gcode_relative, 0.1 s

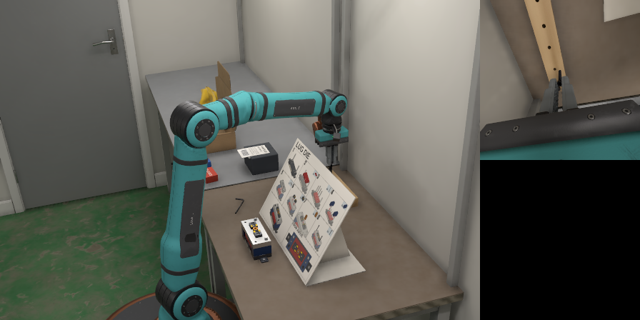R 604 380 114, 0 0 -100, -95 -30 0, 8. Base. Camera 360 -1512 1108, -4 89 -46, 100 1 -6

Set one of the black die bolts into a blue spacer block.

G91 G1 X-19.8 Y-6.4 Z11.5 A0.1 B0.0 C2.9 S0.0
